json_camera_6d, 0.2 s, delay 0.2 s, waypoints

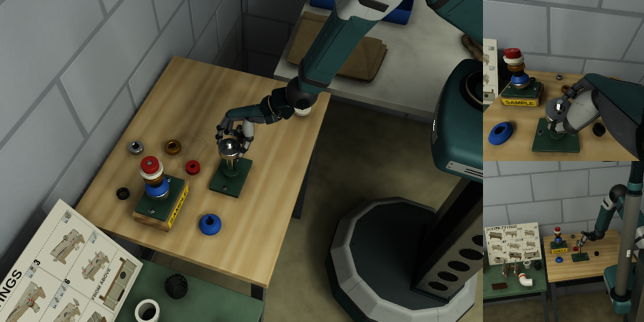R -30 -37 1118, -35 84 42, -78 -51 37, 33, tips 15 13 125, 15 78 125, 6 45 63. Camera 1031, -2 -57 -82
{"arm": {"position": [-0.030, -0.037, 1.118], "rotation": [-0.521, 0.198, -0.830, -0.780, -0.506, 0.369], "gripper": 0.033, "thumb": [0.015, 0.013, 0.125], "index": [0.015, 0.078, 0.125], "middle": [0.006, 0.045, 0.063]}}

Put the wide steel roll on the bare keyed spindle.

{"arm": {"position": [-0.029, 0.000, 1.171], "rotation": [-0.522, 0.198, -0.830, -0.779, -0.507, 0.369], "gripper": 0.019, "thumb": [0.017, 0.042, 0.119], "index": [0.018, 0.051, 0.119], "middle": [0.006, 0.045, 0.063]}}
